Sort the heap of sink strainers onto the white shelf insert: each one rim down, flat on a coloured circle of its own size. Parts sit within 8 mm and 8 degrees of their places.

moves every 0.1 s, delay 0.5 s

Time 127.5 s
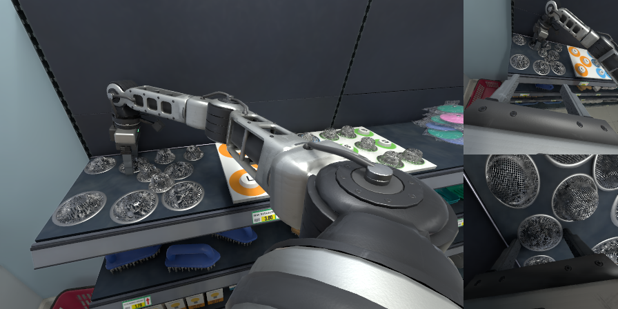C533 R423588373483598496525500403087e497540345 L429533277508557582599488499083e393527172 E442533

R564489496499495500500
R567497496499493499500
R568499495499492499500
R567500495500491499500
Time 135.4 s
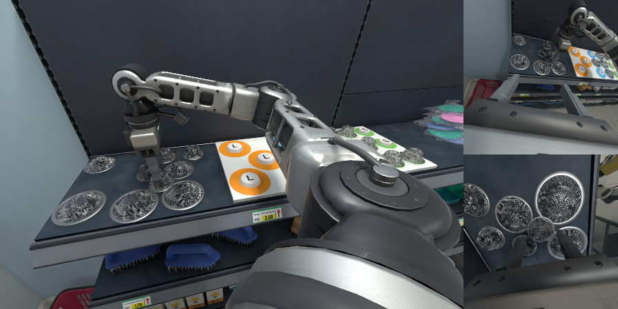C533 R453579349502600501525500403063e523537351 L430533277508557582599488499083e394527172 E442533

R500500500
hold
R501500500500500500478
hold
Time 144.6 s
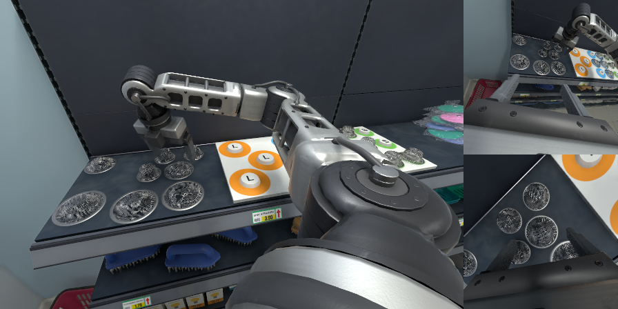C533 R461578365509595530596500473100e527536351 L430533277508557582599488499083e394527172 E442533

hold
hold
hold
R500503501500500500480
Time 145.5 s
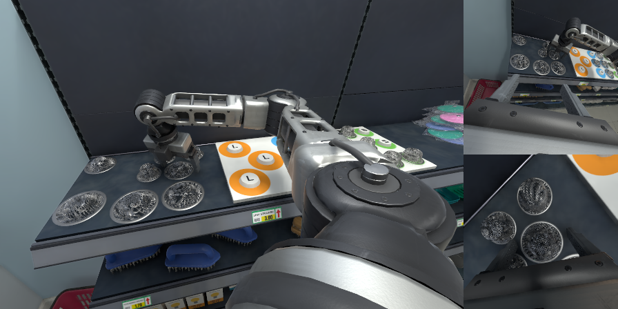C533 R462587368509595530596500473100e529539351 L430533277508557582599488499083e394527172 E442533

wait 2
R501489501
R504475502
R516466507
R530468513
R542477519500501500500
R547488521500502500500
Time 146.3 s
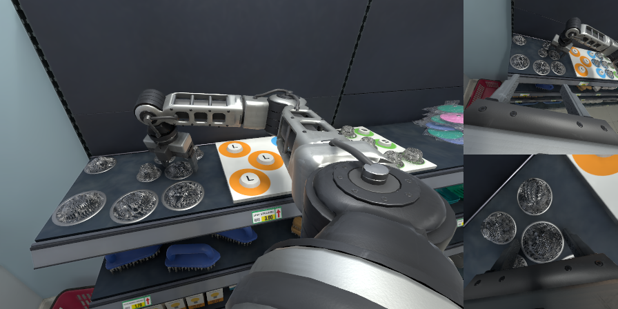C533 R462587368509595530596500473087e529539351 L429533277508557582599488499083e394527172 E442533

R549496522500502500500
R549499522500502500500
R549499522500503500500
R549500522500503500500
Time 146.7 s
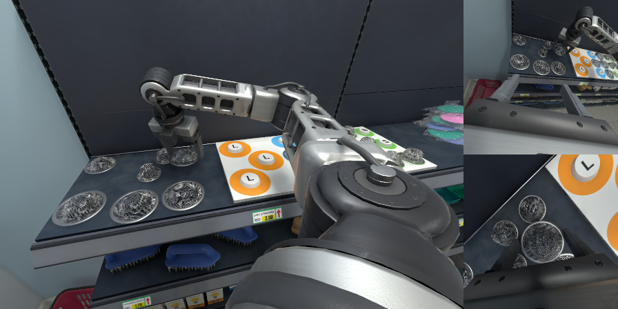C533 R471574372508595530596500473087e539535350 L430533277508557582599488499083e394527172 E442533

R550500522500503500500
R550500522500503499500
R549500521500503499500
R549500522500502500500
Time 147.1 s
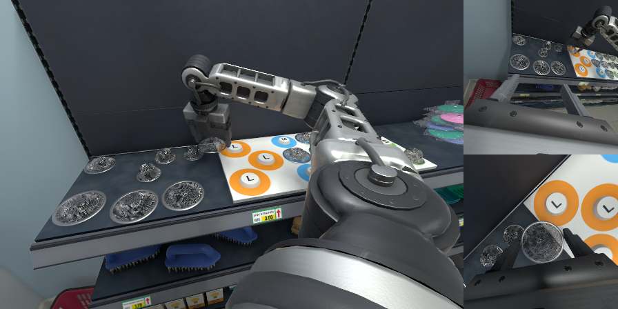C533 R492572381509595530595500470087e557534345 L430533277508557582599488499083e394527172 E442533

R549500522500502500500e521501485
R549500522500503500500
R548503522
R547507521501502500500
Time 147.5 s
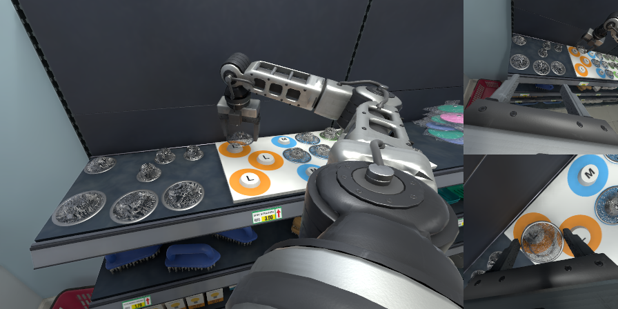C533 R513572390511595529594500466087e570533337 L430533277508557582599488499083e394527172 E442533

R538514516
R527518512
R514513507
hold
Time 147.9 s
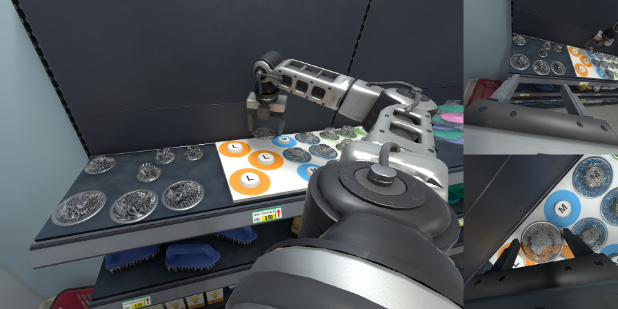C533 R534572399511595528593500462087e577533331 L430533277508557582599488499083e394527172 E442533

hold
hold
R499506499
R499512498
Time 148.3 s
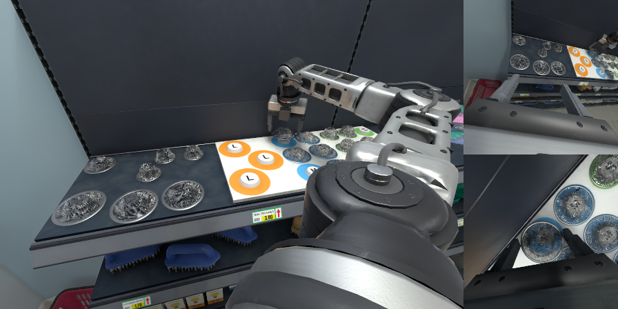C533 R549578406511595528592500461087e580532329 L430533277508557582599488499083e394527172 E442533

R499513498
R500510499e501504500
R500506500
hold
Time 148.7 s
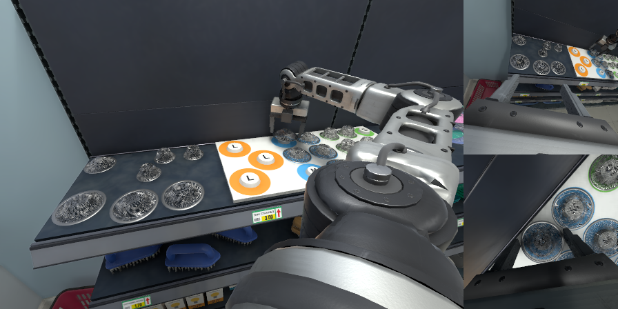C533 R549579406511595529592501461087e580532328 L430533277508557582599488499083e394527172 E442533

hold
hold
R500500500500500500510
hold
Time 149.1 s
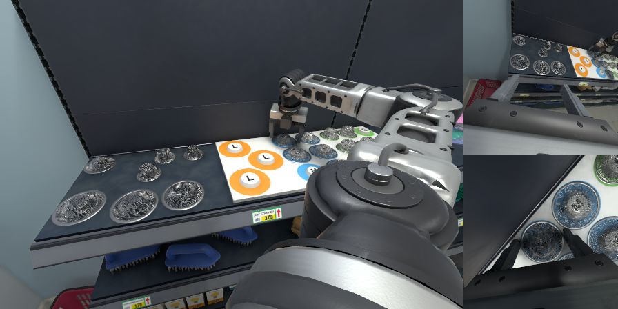C533 R549584405511595529592501461087e581533328 L430533277508557582599488499083e394527172 E442533

hold
hold
R498493500
R496480499
R485472495
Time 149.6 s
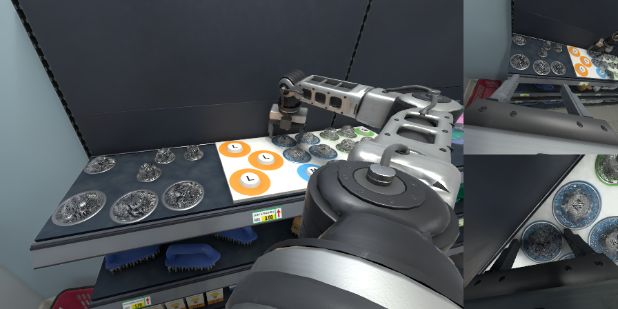C533 R549584405512595529592501461097e581533328 L430533277508557582599488499083e394527172 E442533

R468474489501500499500
R455482485502500499500
R451491484504501498500
R450496484505501498500
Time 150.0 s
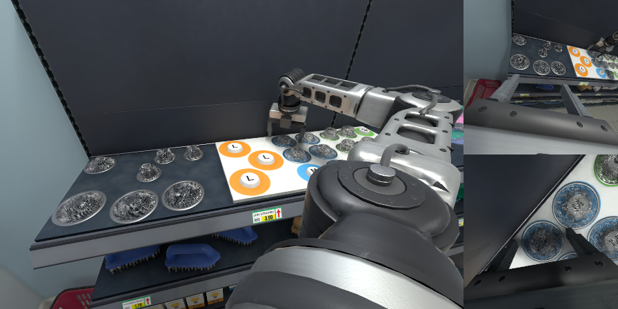C533 R548580405512595529592501461097e580533328 L429533277508557582599488499083e394527172 E442533

R449499484505501497500
R449500484505501497500
R449500484505501498500
R450499484505501498500
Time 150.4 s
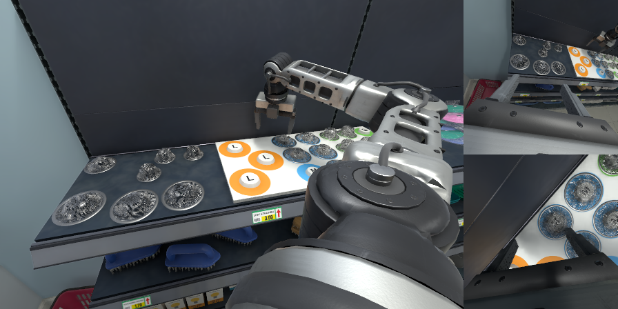C533 R532572400513594532592500461097e576533333 L430533277508557582599488499083e394527172 E442533

R450499484506501498500
R449499484506501498500e458503518
R449499484505501498500e454501516
R449499484505501498500e451500513
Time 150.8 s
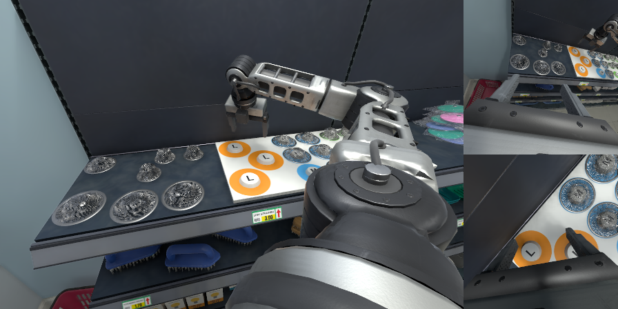C533 R510571393518590539591500459097e564534341 L430533277508557582599488499083e394527172 E442533

R449500484505501498500
R453499485504500498500
R460500486502500499500e459498502
R472500490e473494500 Le500500500
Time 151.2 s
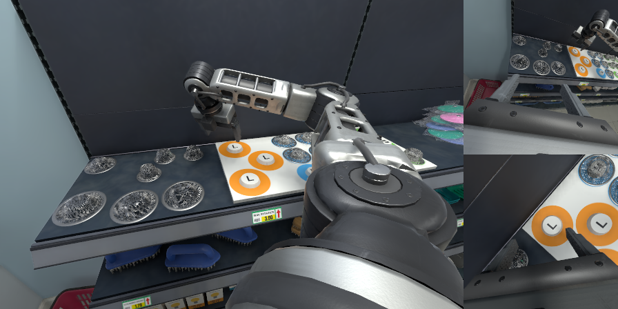C533 R488571386521586546591500458097e546536348 L430533277508557582599488499083e394527172 E442533

R487500496
hold
hold
hold
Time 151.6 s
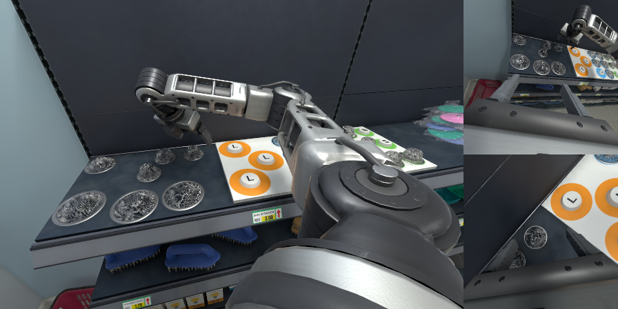C533 R468571380524583550590500457097e526536351 L430533277508557582599488499083e394527172 E442533

hold
R502506504500500500466
R504513508
R506517511
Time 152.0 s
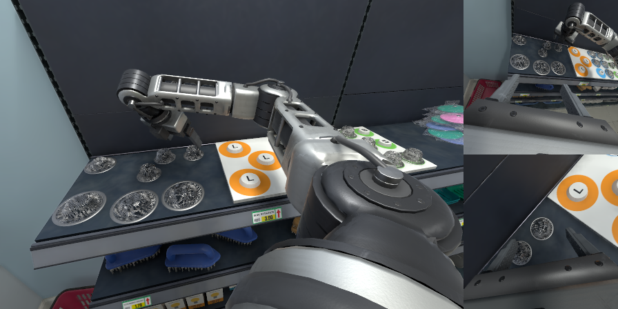C533 R465571379524583550590500457097e523534351 L430533277508557582599488499083e394527172 E442533

R506519512
R506520512
R506520512
R505516511
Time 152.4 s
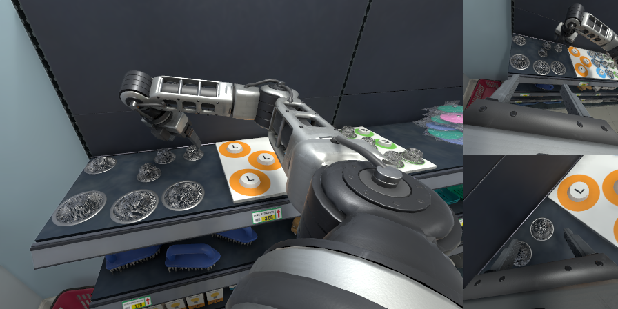C533 R466574381524583550590500457063e524535351 L430533277508557582599488499083e394527172 E442533

R503512508
R502507503
R501502501
hold
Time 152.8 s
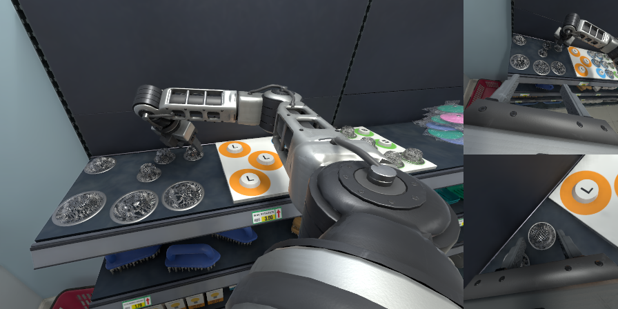C533 R468582386524583550590500457063e527538351 L430533277508557582599488499083e394527172 E442533

hold
R500500500500500500478
hold
hold
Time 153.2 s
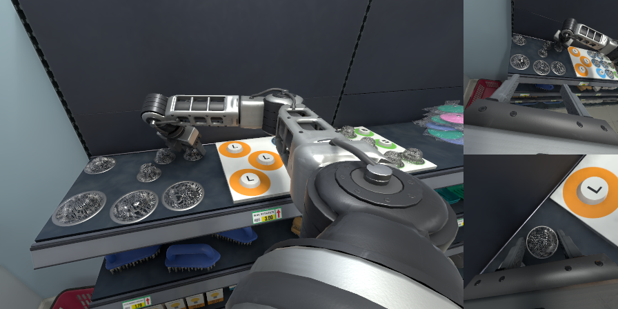C533 R469585388524583550590500457063e528539351 L430533277508557582599488499083e394527172 E442533

hold
hold
R500500500500500500491
hold
hold
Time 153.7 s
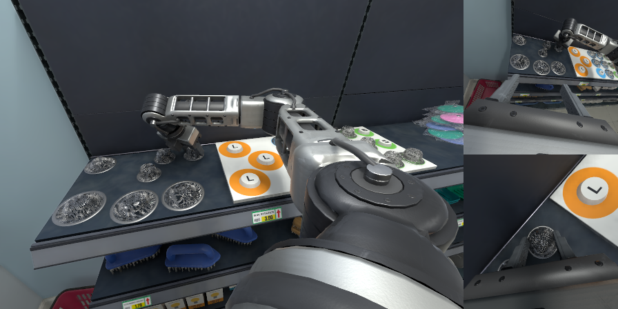C533 R469585388524583550590500457049e528539351 L430533277508557582599488499083e394527172 E442533

R501486500
R506472500
R524466502
R544470504500501500500
R558481505500502500500
R562492505500503500500
R564498505500504499500
R564500505499505499500
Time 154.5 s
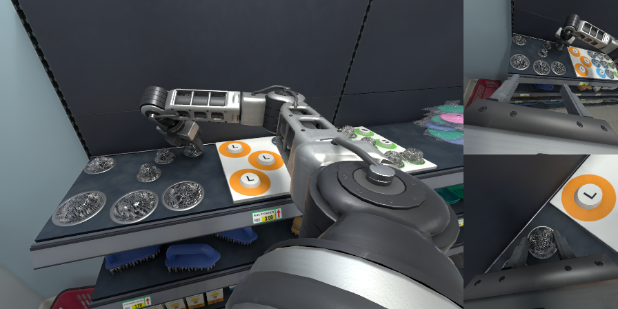C533 R471578388524583550590500457049e532536351 L430533277508557582599488499083e394527172 E442533

R565500505499505500500
R564500506500505500500
R564500505500506500500e542500471
R564500505500506500500e539502468
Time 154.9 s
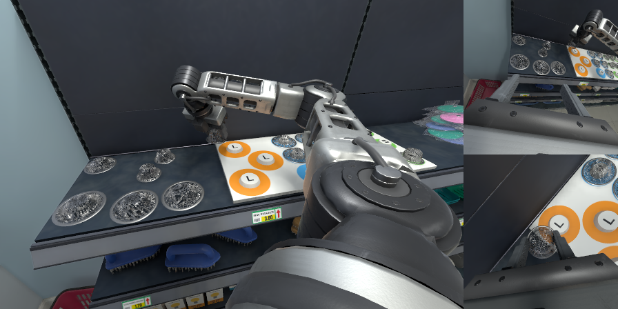C533 R496571390525583550589501454049e554534346 L430533277508557582599488499083e394527172 E442533

R564500505500505500500e535503467
R565500505500505500500e530502467
R565500505500506500500e526501468
R564500505500506500500e521501470
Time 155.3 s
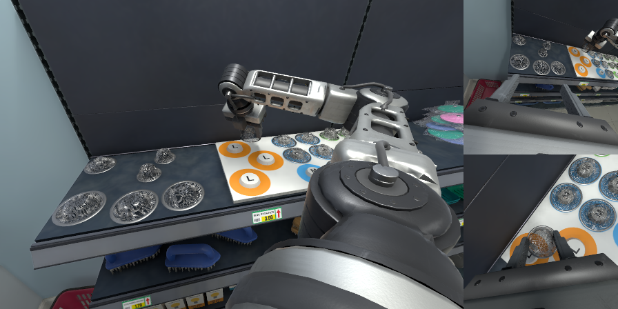C533 R523571392529583548585500448049e574534334 L429533277508557582599488499083e394527172 E442533

R564499505500505500500e517501473
R564499505500505500500e514501476
R564500506501505499500e511501479
R564500506501505499500e509500483
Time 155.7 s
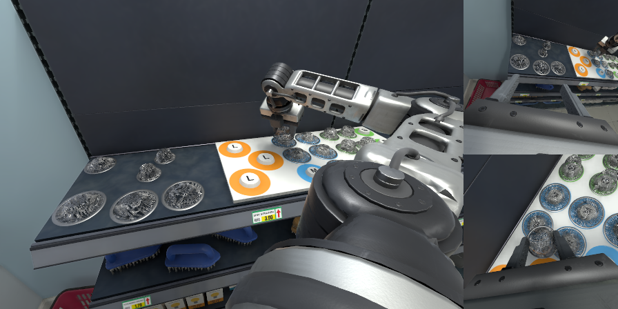C533 R551571394532583545581500441049e588535319 L429533277508557582599488499083e394527172 E442533

R565500505500506500500e506500487
R564499505500506500500e503501493
R564499505501505499500e502501497
R564500505501504499500e500500500
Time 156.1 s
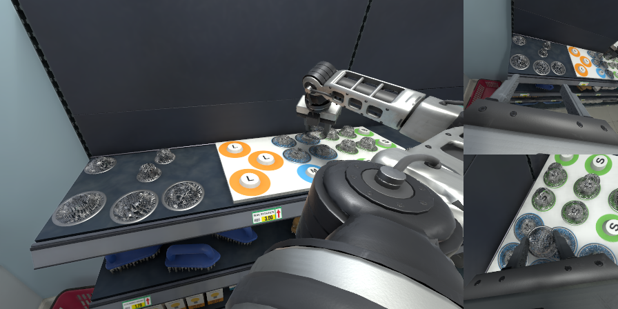C533 R579571396535584542576501435049e594535309 L430533277508557582599488499083e394527172 E442533

R563502505501503499500e498501506
R559506506e495502512
R547513505500501500500e493505514
R532517504
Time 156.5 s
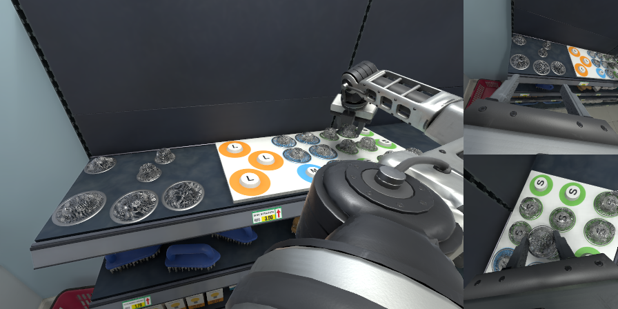C533 R607571398539584539570501429049e595535305 L430533277508557582599488499083e394527172 E442533

R515512503
hold
hold
hold
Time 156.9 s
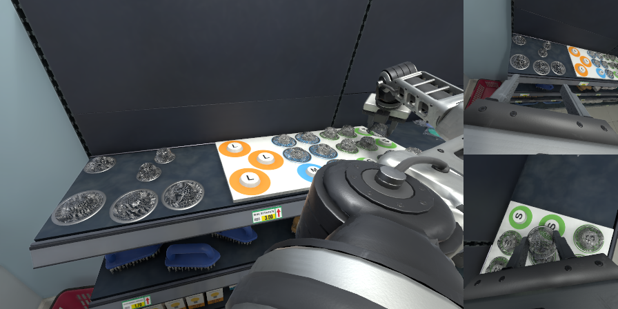C533 R633572399540583538568501426049e594536309 L430532277508557582599488499083e394526172 E442533

R498506500
R497512500
R498513500
R499511500
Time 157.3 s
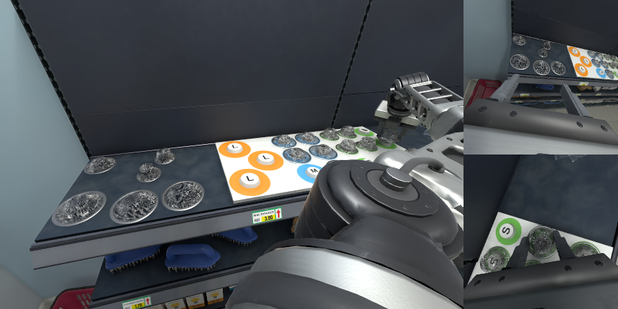C533 R639577400541583538568501426048e593537311 L430533277508557582599488499083e394527172 E442533

R499506500
hold
hold
hold
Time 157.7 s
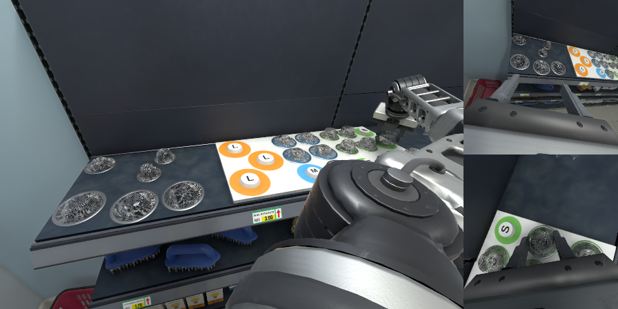C533 R638580400541583538567501426048e593539311 L430533277508557582599488499083e394527172 E442533

R500500500500500500510
hold
hold
hold
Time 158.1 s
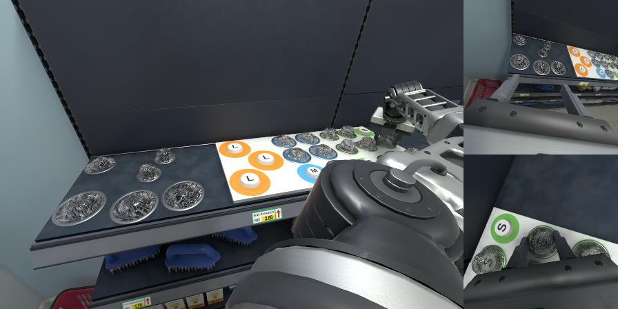C533 R638582400541583538568501426048e593539311 L430533277508557582599488499083e394527172 E442533

R498493499
R493479498
R478473496e505491490
R456477491e508495484
R441486488499500501500e507498486
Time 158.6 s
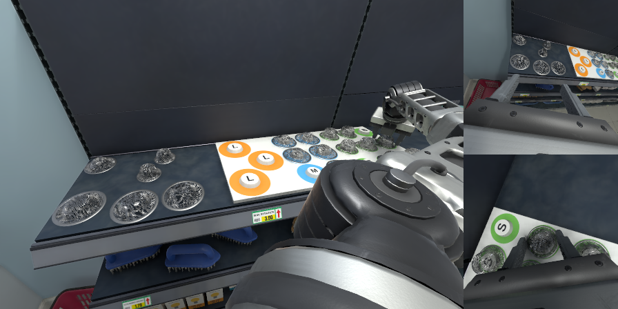C533 R638582400541583538568501426058e593539311 L430533277508557582599488499083e394527172 E442533

R435493487497500503500
R433498487496500504500
R432501486495500504500e499498503
R431501486495499505500e496501510
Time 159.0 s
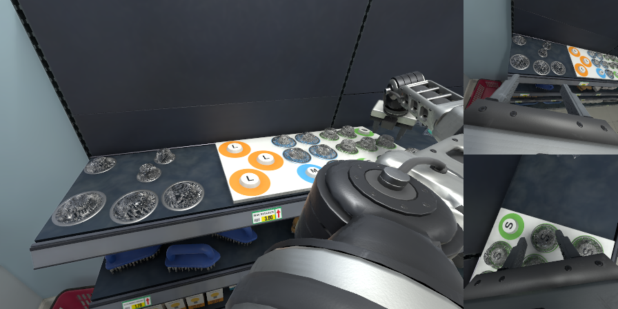C533 R631574398541583538568501426058e595536306 L430533277508557582599488499083e394527172 E442533

R431501486495499506500e494502514
R431500486494500506500e491500520
R431500486494500506500e488500524
R431500486494499506500e486499527
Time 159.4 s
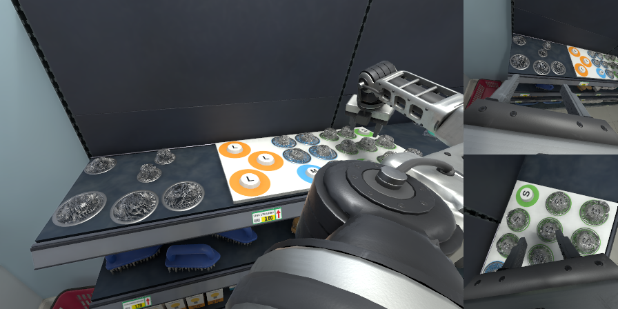C533 R604571393538586535568500426058e596535304 L430533277508557582599488499083e394527172 E442533

R431500486494499506500e483492527 Le500500500
R431501486494500506500e479496531
R431501486495500506500e475503533
R432500486495499506500
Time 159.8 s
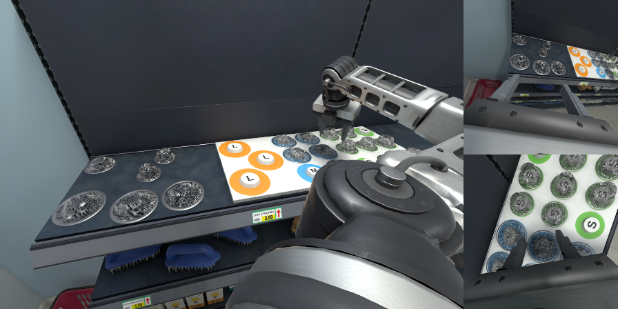C533 R575571387531591529568500427058e592535312 L429533277508557582599488499083e394527172 E442533

R433499485495499505500
R432499485494500505500
R432499486494500506500
R432500486495499506500
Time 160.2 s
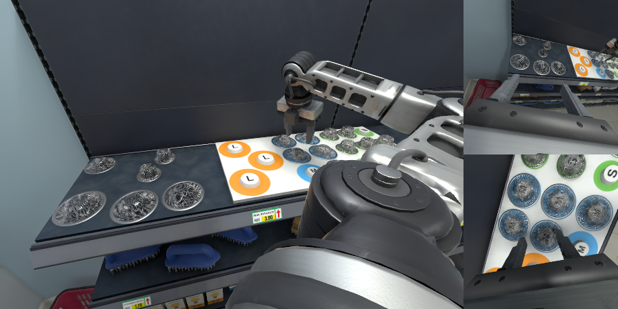C533 R545571382523595521568500427058e584534325 L430533277508557582599488499083e394527172 E442533

R433500486495499506500
R433499486495499506500
R432499486495500506500
R432499486495500505500
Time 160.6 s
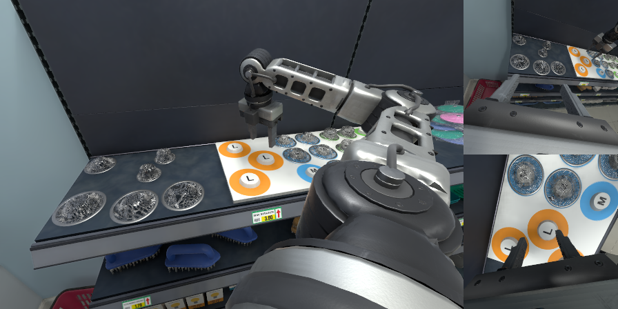C533 R516570376516598514569499428058e568534339 L430533277508557582599488499083e394527172 E442533

R433499486496499505500e446496509
R433499486497499504500
R434498487498500503500
R440499488499500502500
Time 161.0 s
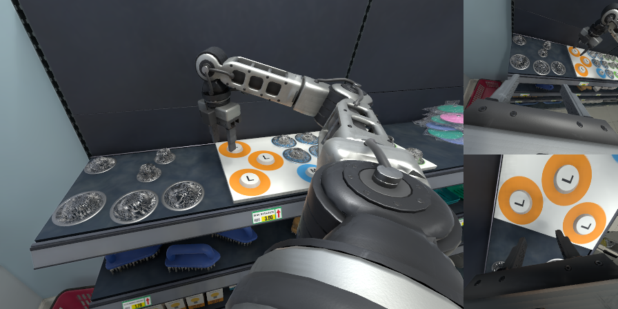C533 R487570370508599507570500428058e547534348 L430533277508557582599488499083e394527172 E442533

R451499490
R468500493500500501500
R486500497
R497500500
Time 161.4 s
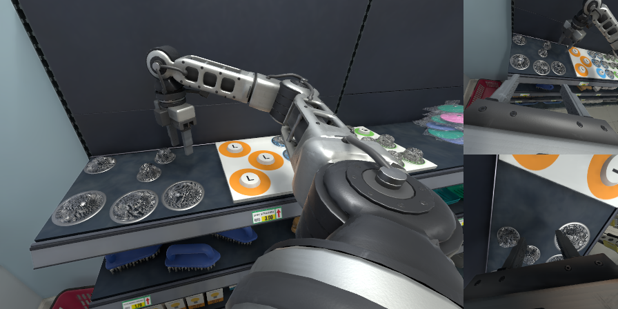C533 R458569364502600501570499429058e523532351 L430533277508557582599488499083e394527172 E442533

hold
hold
hold
R501507501500500500504
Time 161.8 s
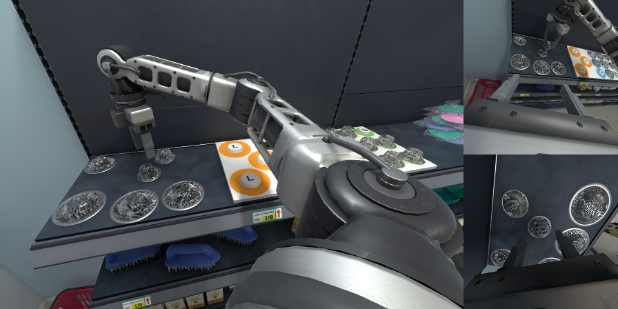C533 R440569360501600500570499428058e509532349 L430533277508557582599488499083e394527172 E442533

R501514501
R501522501
R500526501
R500527501
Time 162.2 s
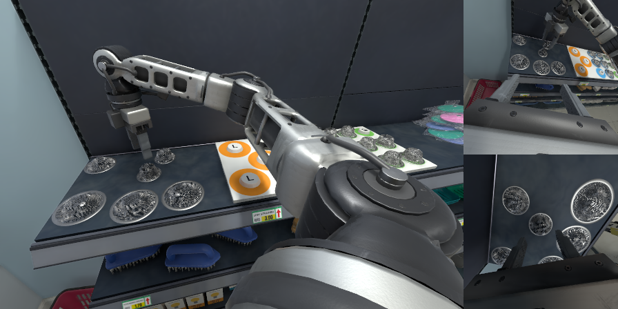C533 R440569360500600500570500428058e509532349 L430533277508557582599488499083e394527172 E442533

R500525500
R500519500
R500513500
R500507500
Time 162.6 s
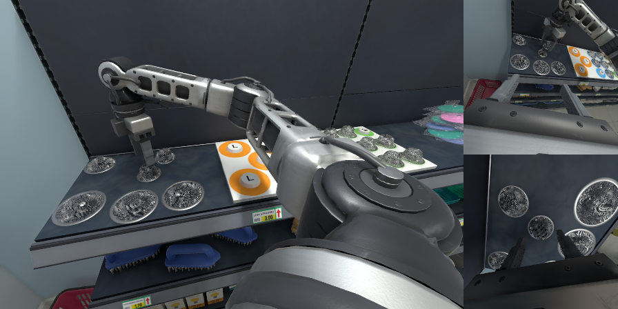C533 R440577361501600500570500428062e510535349 L430533277508557582599488499083e394527172 E442533

hold
hold
hold
R500500500500500501479
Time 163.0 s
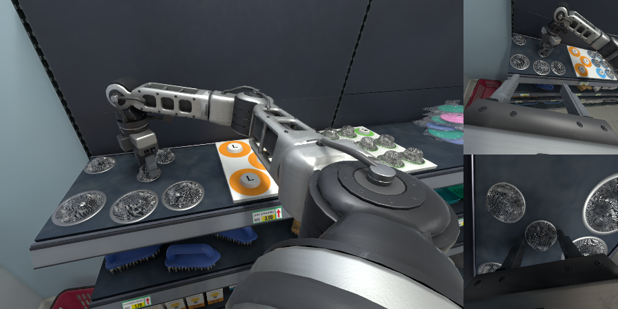C533 R440586361500600500570500429062e511538349 L430533277508557582599488499083e394527172 E442533

hold
hold
hold
hold
hold
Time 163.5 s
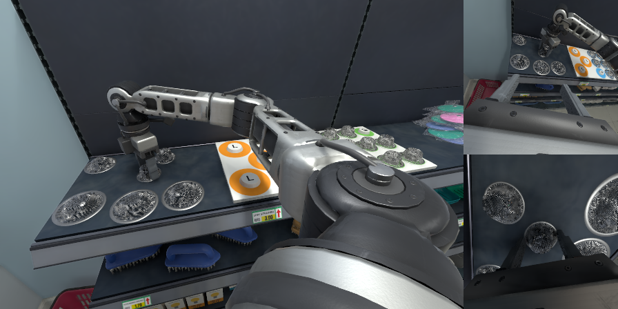C533 R440587361500600500570500429062e511539349 L430533277508557582599488499083e394527172 E442533

R502484500
R508470500
R527465501
R547471503
R561481504
R566492503
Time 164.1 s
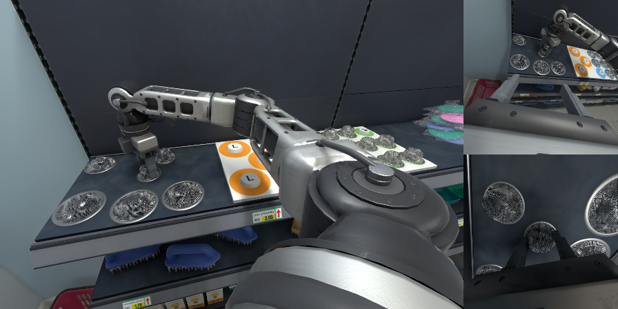C533 R441586361500600500570500429050e512538350 L430533277508557582599488499083e394527172 E442533

R568498503
R568500503
R569501503
R569501503500501499500
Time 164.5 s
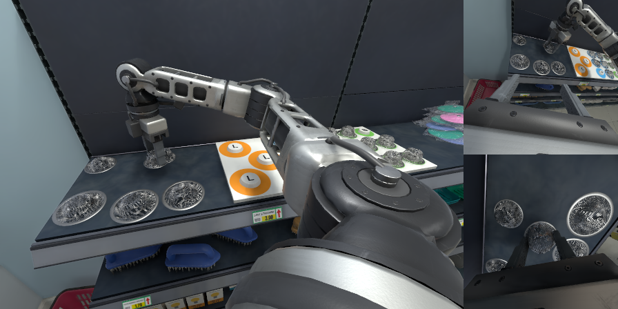C533 R454573362499600501570501428050e528534351 L430533277508557582599488499083e394527172 E442533

R568500503
R568500504e553499466
R568500504e548501462
R568501503499501500500e542502460
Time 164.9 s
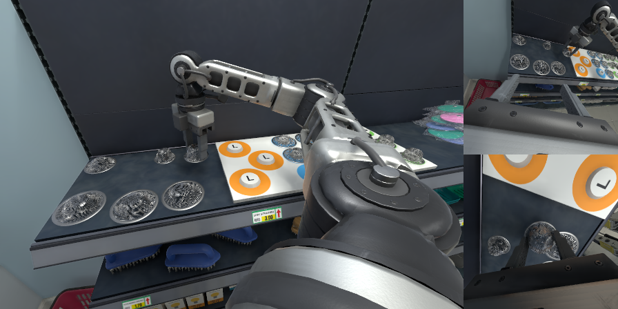C533 R483572363499600501570501428050e555534345 L430533277508557582599488499083e394527172 E442533

R567501503e537494457
R567500503e532488456
R567499504e527484456
R567499504
